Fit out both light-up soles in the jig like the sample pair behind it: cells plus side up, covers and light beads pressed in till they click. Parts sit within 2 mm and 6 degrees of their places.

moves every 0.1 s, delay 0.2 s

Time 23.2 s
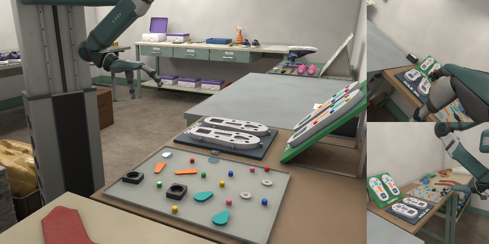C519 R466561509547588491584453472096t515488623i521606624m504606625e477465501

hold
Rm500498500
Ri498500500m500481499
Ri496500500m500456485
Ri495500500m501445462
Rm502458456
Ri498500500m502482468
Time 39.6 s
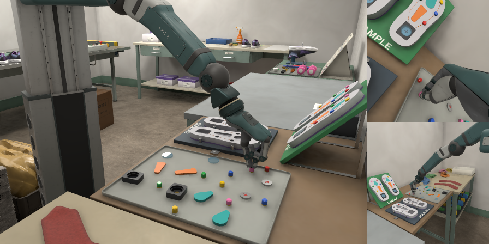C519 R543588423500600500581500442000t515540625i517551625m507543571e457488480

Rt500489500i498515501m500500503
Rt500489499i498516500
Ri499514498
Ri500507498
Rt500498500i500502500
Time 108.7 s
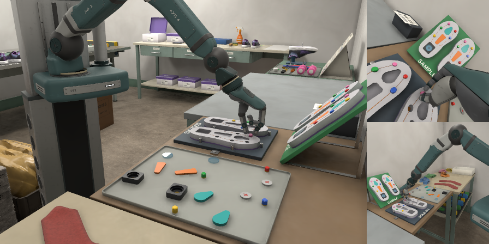C519 R550582466500600500593500462000t515537625i516558626m507543574e460472498

R501500498501500502500t500503499
R502503498501500502500t500507498i501493498m500500499
R501508498t500505498i501495498m500500497
R499512499t500506498
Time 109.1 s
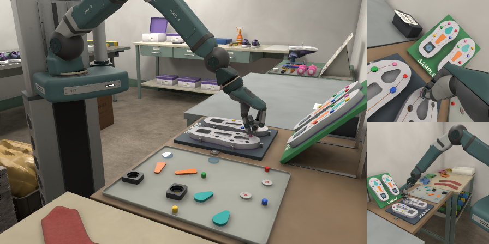C519 R550583466498600501593502462000t515541625i516553626m507543575e460473498

R498515500i500497499m500500497
R498518500t500503499i500499500m499500500
Rm500500501
Rt501511497i502491497m500500501
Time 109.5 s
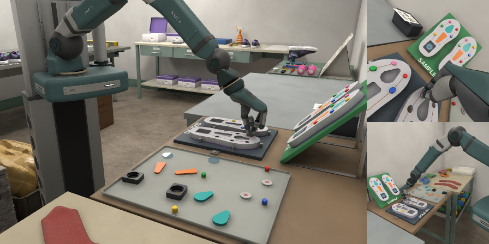C519 R551584465499600501593501462000t515541625i517551625m507544571e461474497

Rt501514495i502487495m500500497
hold
R498512500t501511496i501490496m500500498
R498502499t501499499i500502499m500500502
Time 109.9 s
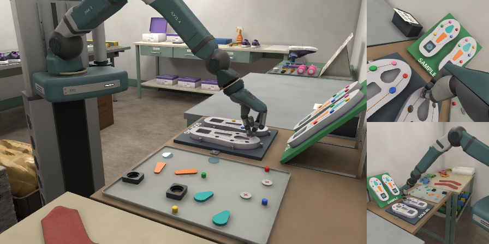C519 R551584465499600501593501462000t515542625i517551626m506544570e461475497

R499495490500500502500t501486500i499515500m500500504
R500491475498501501500t500482500i499518500m500500504
R501490462497501500500
R502495455496501500500
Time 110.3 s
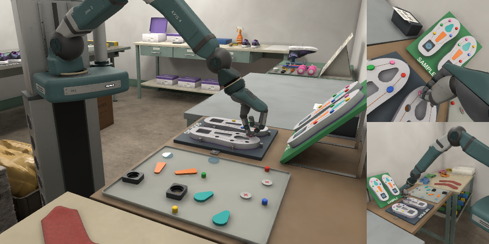C519 R551582461497600500592503462006t516532624i516563625m506543573e460474496

R503499451496501501500
R503500450496501501500
R502500451495501501500t500499500
R502502453495500500500
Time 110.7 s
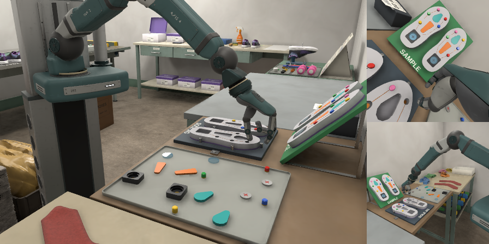C519 R552581442496600495592502460018t515524624i515570626m506543574e461480488

R501506460496500500500
R501512471497500500500
R500512483
R500507493499500500500
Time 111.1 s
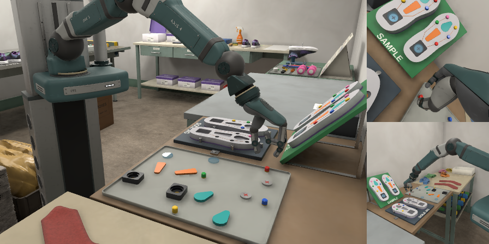C519 R553583426495599489592500460018t515524624i515570626m506543574e462489481

hold
hold
hold
R500505499t500505500i500494500
R499511499
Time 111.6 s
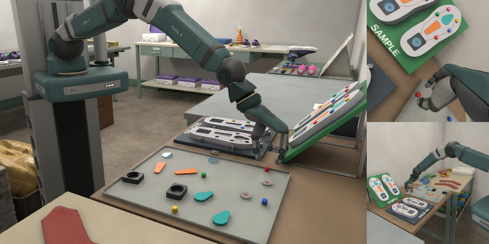C519 R553585424495599488592500460018t515524624i515570626m506543574e463490481

R499514499i500494500
R499512500t500504500i500494499
R500508500t500503500i500494500
Rt500504500i500494500
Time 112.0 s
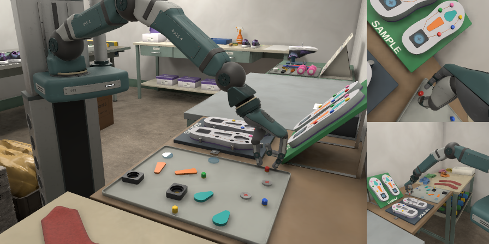C519 R553589424495599488592500460011t515528624i516564626m506543574e463493480

Rt500504500i501495500
Rt500504500i501494500
Rt500504500i501494500
Rt500501500i500497499
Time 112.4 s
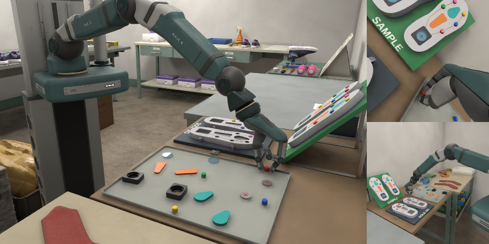C519 R553591424495599488592500460003t515532624i516558626m506543574e464494480

R499498500t500505498i500495497m500500498
R499489501m500500497
R497479504t500508498i501494498m500500497
R490475516500499500500m500500497
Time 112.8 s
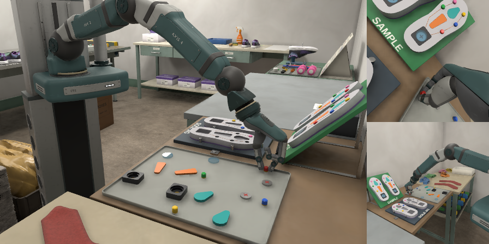C519 R553590424495599488592500460002t515533624i516556625m506544573e463492480

R481477529500498500500t501507499i501493499m500500497
R473485541500497500500
R470494546500496501500m500500497
R469500548501496501500
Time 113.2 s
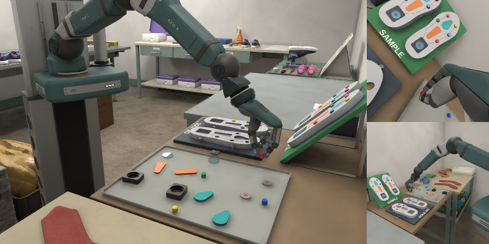C519 R547581432496599488592499462001t515534624i516556626m506544569e458478486

R469501548501496501500
R469501548500495500500
R470501546500495500500
R476503538501496501500
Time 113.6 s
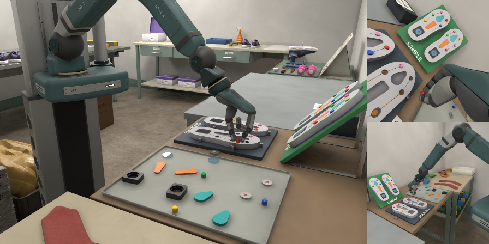C519 R534580451496599488594500467001t515534625i516556626m506544567e451465494

R483505528501497501500
R491505515
R497502506
hold
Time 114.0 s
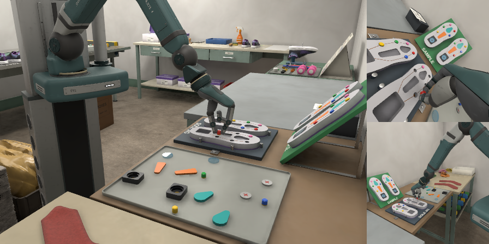C519 R525581465497599488596500472001t515533625i516556626m506544567e448460499

hold
hold
R501502500
R502503500
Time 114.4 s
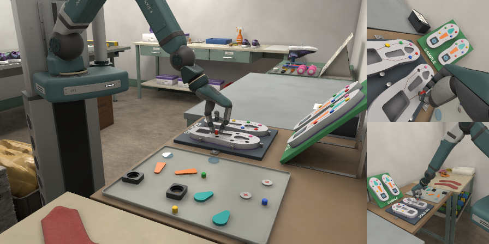C519 R525582465497599488596500473001t515534625i516556626m506544567e448460499

R502504500
R501504500
R500504500
R500504500
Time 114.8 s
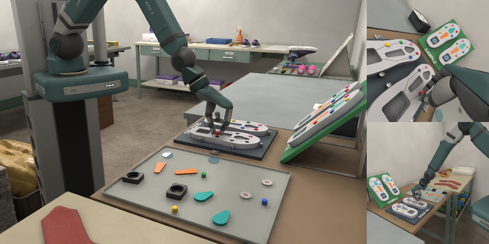C519 R526583465497599488596500473001t515534625i516556626m506544567e449461499

hold
hold
hold
R499502500t501503499i501497499
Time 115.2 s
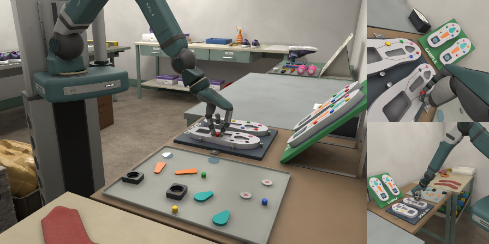C519 R526584465497599488596500473001t515533625i516556626m506544567e450462499

Rt500501500i500501500
Rt500498500i500502500
Rt500496500i499504500
Rt500496500i499505500
hold
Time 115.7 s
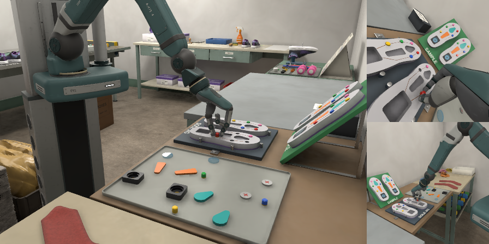C519 R525584465497599488596500473003t515532625i516556626m506544567e449462499

Rt500497500i499505500
Rt500497500
Rt500497500i499504501
Rt501497500
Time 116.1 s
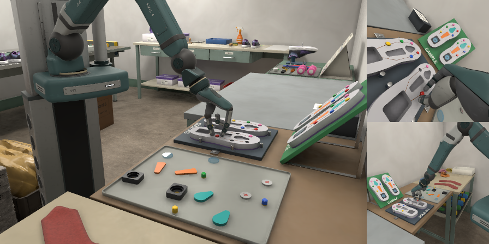C519 R526584465497599488596500473007t515529624i516560625m506544567e449462499

R500500500t501497500
R500496500t500501500i499503501
R500495500t500503500
Rt500504500i500502499m500500502
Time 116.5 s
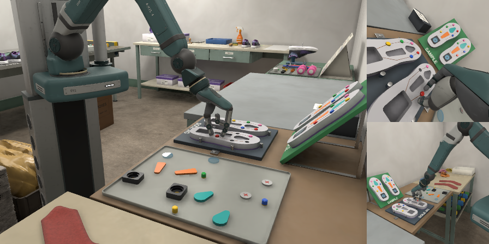C519 R526584465497599488596500473011t515526624i515562626m506544567e449461499

Rt500504500i500500499m500501503
R500499500i500499499m500501504
Rm500501503
R500499500501501500500t500505500i501494500m500499505
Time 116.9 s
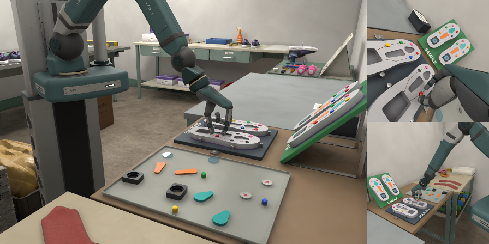C519 R525583465497599488596500473008t515530624i515563626m506544569e449461499

R500500499502503500500
R499501498505507499500t500505500i501494500
R499501498507510499500t500505500i501494500
R499500498508511499500t500505500i501494500
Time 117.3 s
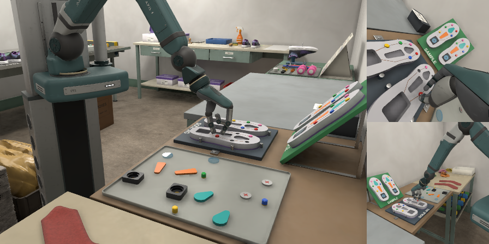C519 R525582465496599490595500470001t515535625i516558626m507543574e449461499

R499500498506509499500t500505500i501494500
R499503498504506499500t499505500i500496499
R499508499t500505499i501494498m500500499
R499512500t500505498m500500497
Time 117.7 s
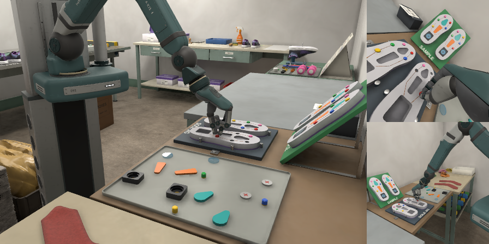C519 R525583465497600500590503457000t515540625i517552626m507543574e449461498

R498515500t500504499i500499500m500500498
R498517500t500504499i499501500
hold
Rt500507498i500498499
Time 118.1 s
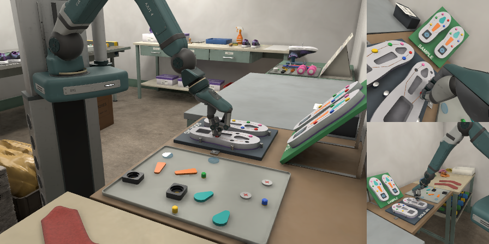C519 R525584465499600501590502456000t515539625i517550625m507543572e450462497

R498517500t501504499i500501500m500500501
hold
R498511500t501502500i500503501m500500501
R498502500t501495500i499510502m500500501
R500495489500502500500t500487500i498518502m500500501
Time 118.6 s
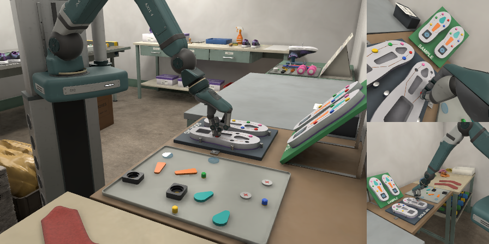C519 R525584465498600501590502456000t515539625i517550625m507543573e450462498

R504491472501506499500t500485499i498520500
R509491457501509499500i498519499
R511495449502511498500i499508497
R511498447501511498500i500503499
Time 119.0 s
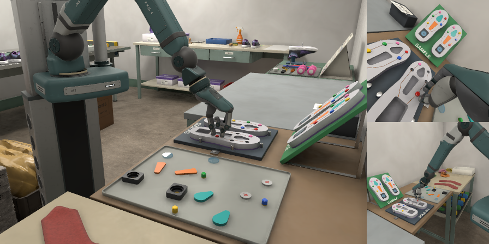C519 R526581458499600502587502451012t515527625i515565627m506543574e449463494

R510500446501511498500
R509500445501510498500
R510500445501510498500
R510500446501510497500
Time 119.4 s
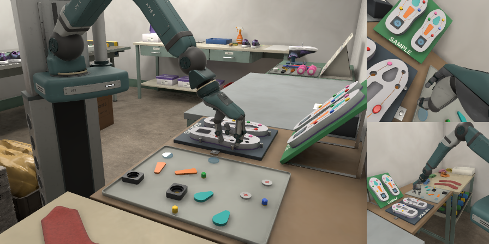C519 R531581437501600505579502438018t515524624i515570625m507543574e451471485

R510500446501509497500
R510500446501509497500
R510500446501508498500
R510501448501508498500
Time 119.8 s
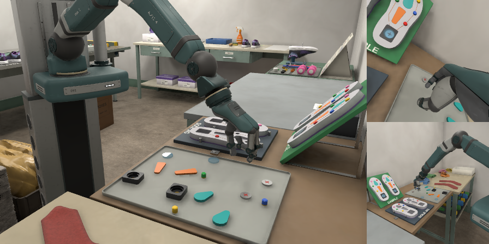C519 R536581415505600507570501428018t515523624i515570626m507543574e454482476

R509503448500508497500
R508506456500507497500
R506512468500505498500
R504512482
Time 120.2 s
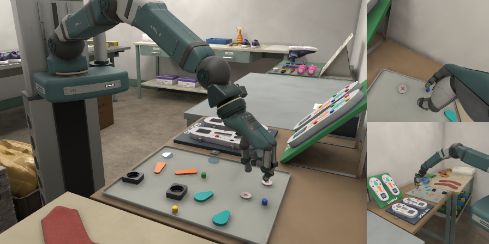C519 R541581394509599508561501421018t515523624i515570626m507543574e456500467

R501507492
hold
hold
hold
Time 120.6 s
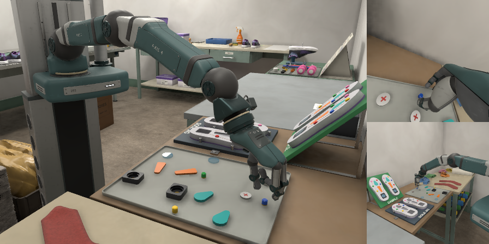C519 R542585387510599508558501419018t515523624i515570626m507543574e456508464

hold
R500505500t500505500i500494500
R500511500
R500515499t500505500i500494500
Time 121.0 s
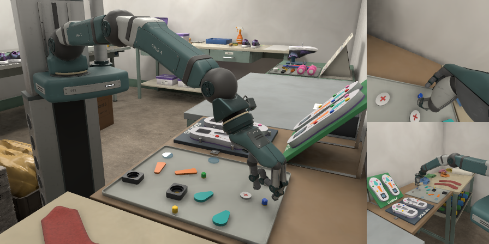C519 R542585387510599508558500419017t515524624i515569626m507543574e457509464

R500512499t500504500i500494500
R499508500t500504500i500494500
R500503500i500494500
Rt500504500i501494500
